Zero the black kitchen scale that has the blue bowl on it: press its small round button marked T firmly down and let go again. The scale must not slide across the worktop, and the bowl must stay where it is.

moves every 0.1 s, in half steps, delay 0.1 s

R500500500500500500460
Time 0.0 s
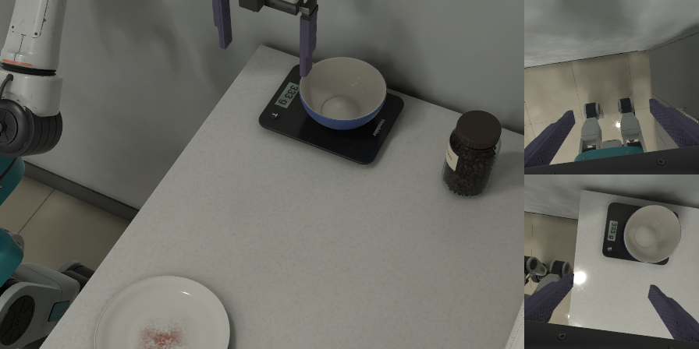C553 R496739493501600500589500455128e424685511 L401747553500600500589500455128e328692569

R500508502504498500460
R501518506510496497460
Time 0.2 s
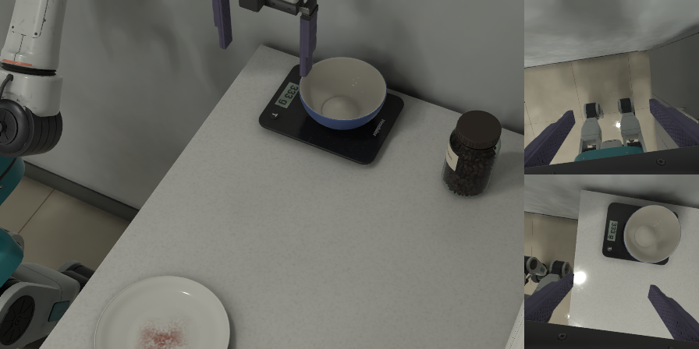C553 R496740493501600501589500455128e424684511 L401747553500600500589500454128e328692569

R503532512515492492500
R504544518523488490460
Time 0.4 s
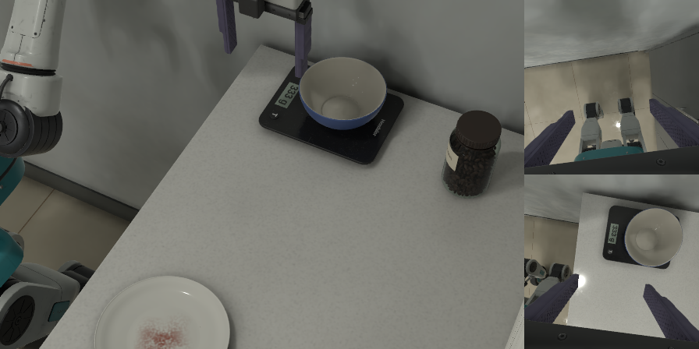C553 R496745495504599509591500459079e422684511 L401747553500600500589500454128e328692569

R504550522527486489460
R506552521529486491460
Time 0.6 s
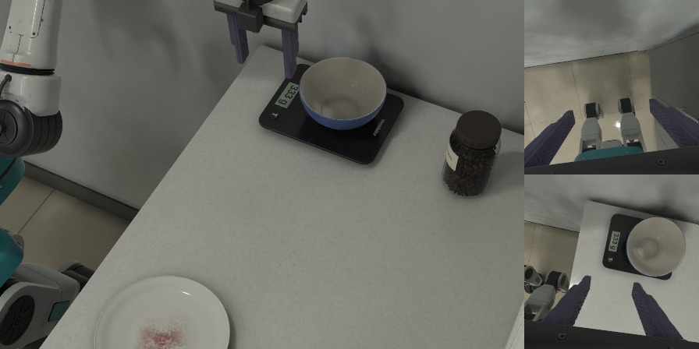C553 R496751497507598520593501464040e421683510 L401746553500600500589500454128e328692569

R506552521527486491460e505482473
R504550524527486489469
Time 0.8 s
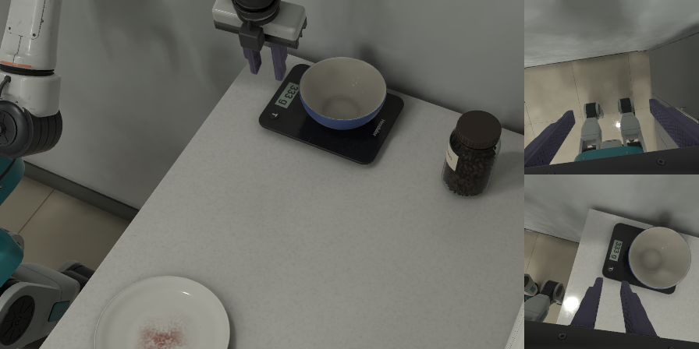C553 R497756500508595531595502470000e422681507 L401747553500600500589500455128e328693569

R502546524525486489500
R504540522523488492500
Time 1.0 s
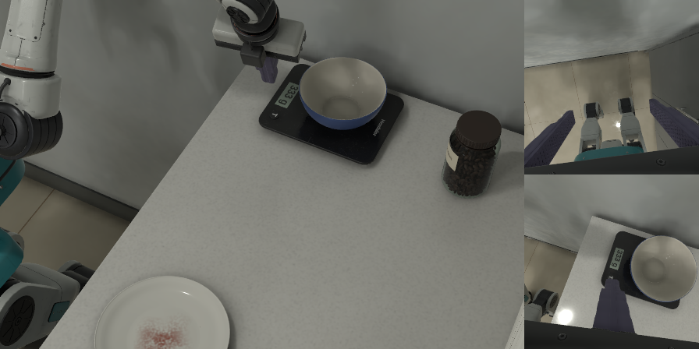C553 R497761502510591540597501475000e424679504 L401746553500600500589500454128e328693569

R504530518520492494500
R503522514514494495500
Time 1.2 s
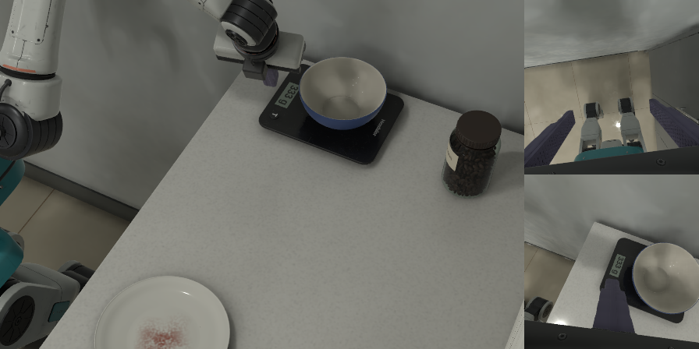C553 R498764504510588547597501477000e426678502 L401747553500600500589500454128e328693569

R501512510508496495500
R500504504
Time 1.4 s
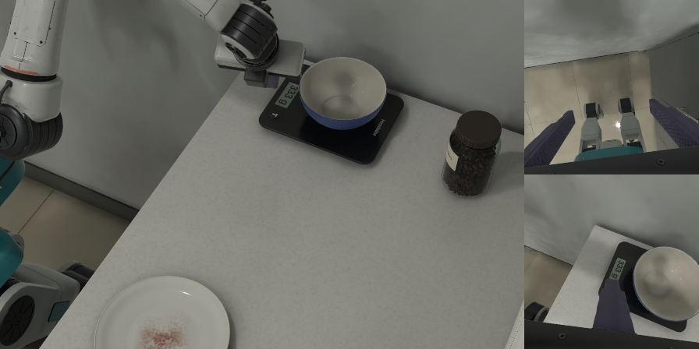C553 R498766505511586549598500479000e427678501 L401747553500600500589500454128e328693569

hold
hold
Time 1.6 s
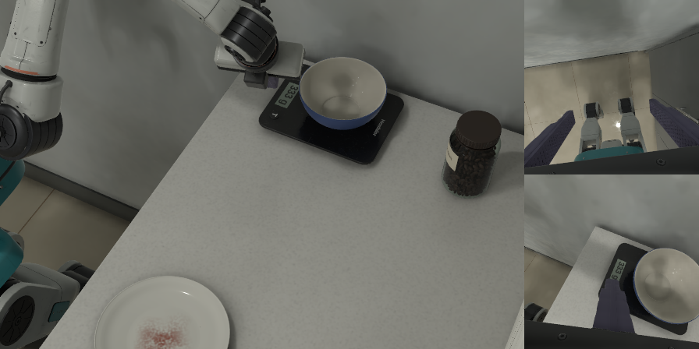C553 R498765505511586549598500479000e427678501 L401746553500600500589500454128e328693569

R500504502
R503526510
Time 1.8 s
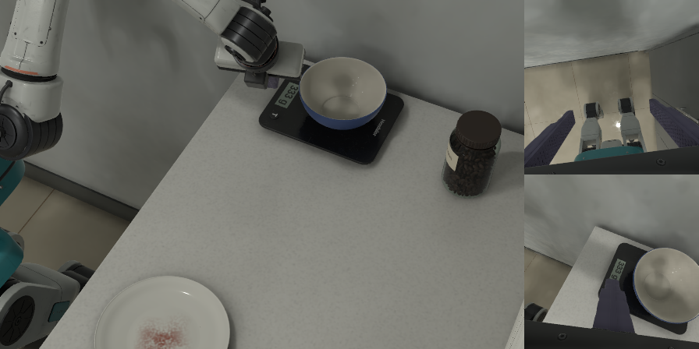C553 R498766505511587549598500479000e428678501 L401746553500600500589500454128e328693569

R506552518
R505572514e533516507
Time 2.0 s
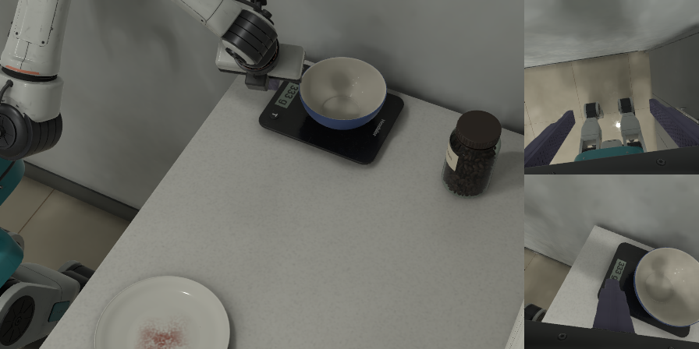C553 R499773508511587549598500479000e430680502 L401747553500600500589500454128e328693569

R503576506e538516502
R500560500e530516501
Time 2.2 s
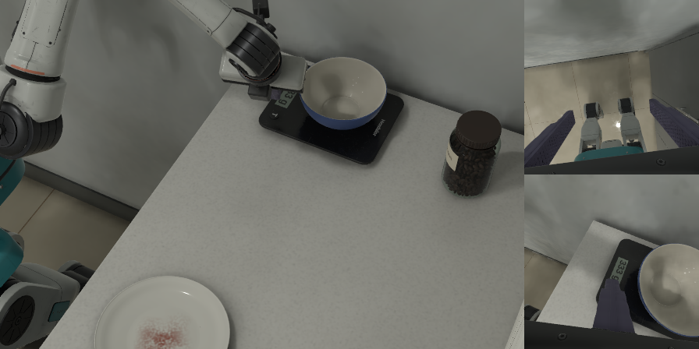C553 R499781508511587549598500479000e434682502 L401746553500600500589500454128e328692569

R500540500
R500526500
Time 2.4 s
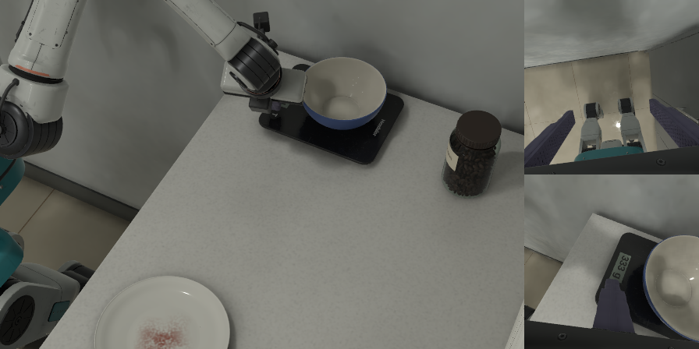C553 R499785508511587549598500479000e437683503 L401747553500600500589500455128e328693569

R500520500
R500512500
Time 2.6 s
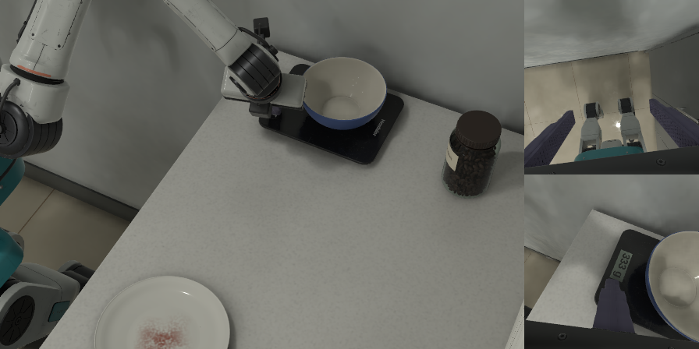C553 R499786508511586549598499479000e438684503 L400746553500600500589500454128e328692569

hold
hold
R500488496
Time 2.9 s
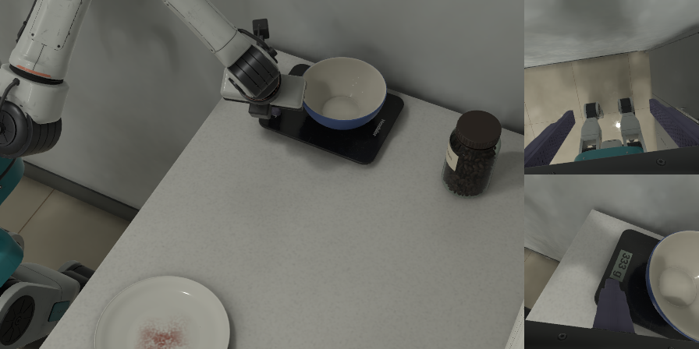C553 R499786508511586549598499479000e438684503 L401746553500600500589500454128e328693569

R497464492498500502540
R496438484500500500540
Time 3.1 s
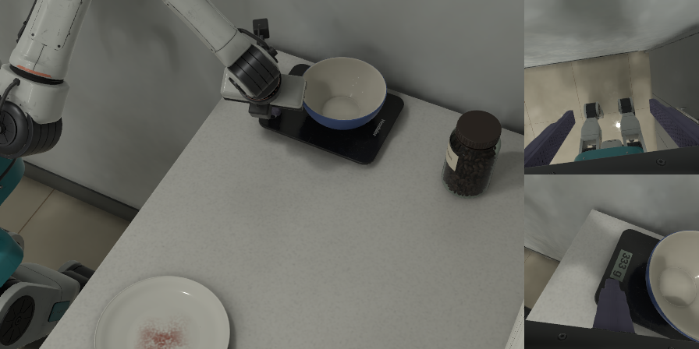C553 R499783507511587549598500479000e436683503 L401747553500600500589500454128e328693569

R493424473500500500540
R490424461500500500540
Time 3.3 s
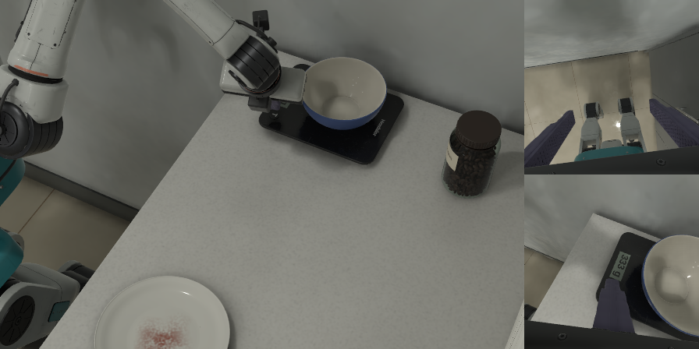C553 R498777505511586549598500479017e432680501 L401747553500600500589500454128e328693569

R489430451500500500540e477470468
R486436443500500500540
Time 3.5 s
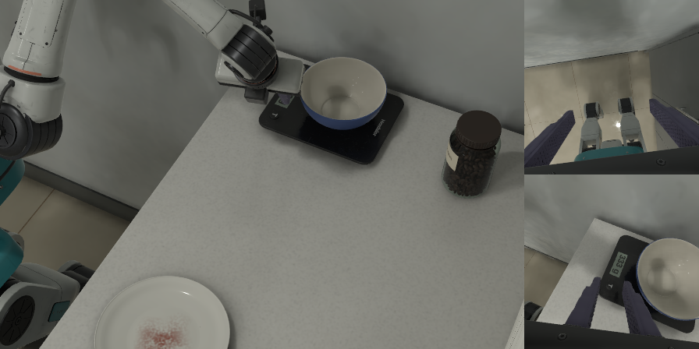C553 R497768500511587549598499478057e429677498 L401747553500600500589500454128e328692569

R486442437500500502540
R485448433500498502540
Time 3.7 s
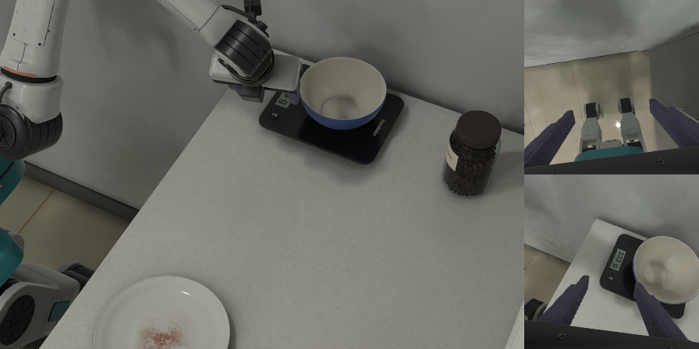C553 R495760492511586549598500478107e427674494 L401746553500600500589500454128e328692569

R485454431500498500521e499488472
R486464443500500500500e505498489
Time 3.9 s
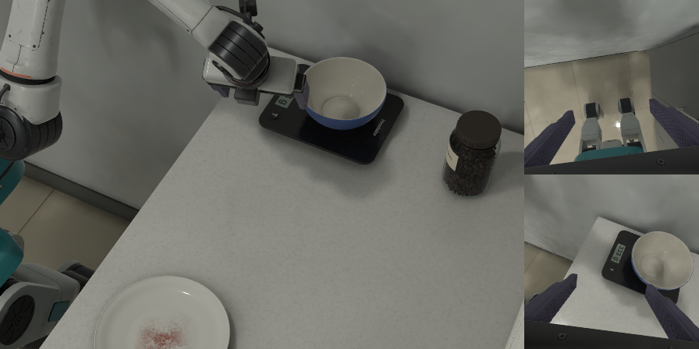C553 R494754484511586549598500479128e427673491 L401747553500600500589500454128e328692569

R490474461e507500493
R496488480
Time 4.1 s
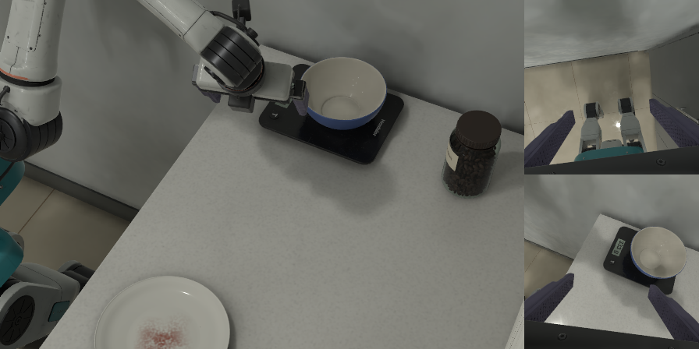C553 R493752480511586549598500479128e428672490 L401746553500600500589500454128e328692569

R499498492
hold
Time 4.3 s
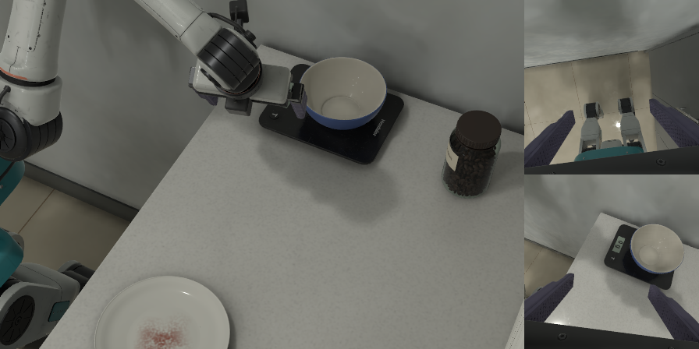C553 R492751479511586549598500479128e428672490 L401746553500600500589500454128e328692569

hold
hold
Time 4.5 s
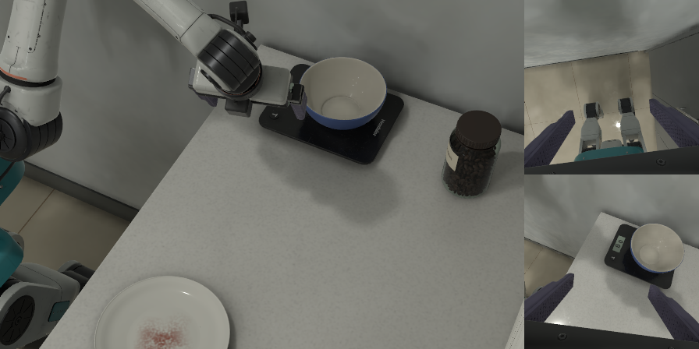C553 R492751478511586549598500479128e428672490 L401747553500600500589500454128e328692569

hold
hold
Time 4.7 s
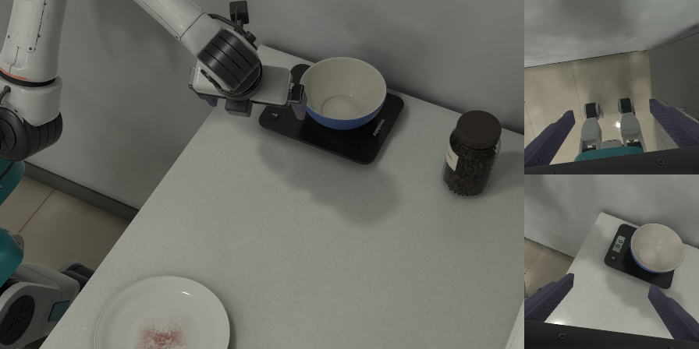C553 R492751478511586549598500479128e428672490 L401747553500600500589500454128e328692569

hold
hold
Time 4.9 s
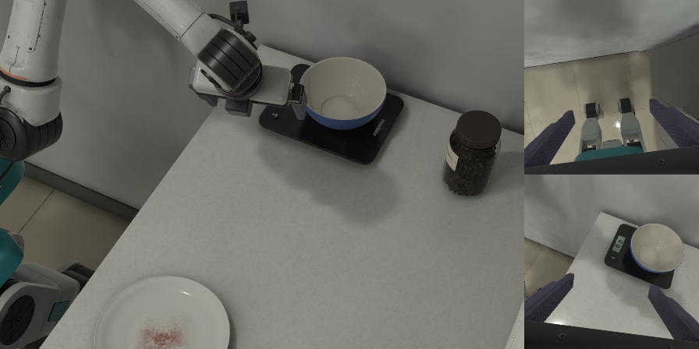C553 R493751478511586549598500479128e428672490 L401747553500600500589500454128e328692569

hold
hold
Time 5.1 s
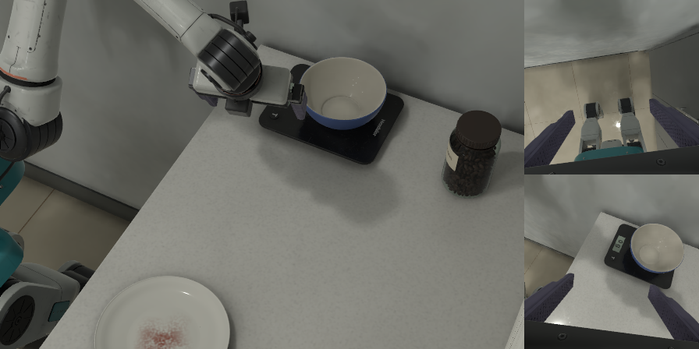C553 R493751478511586549598500479128e428672490 L401747553500600500589500454128e328692569

done
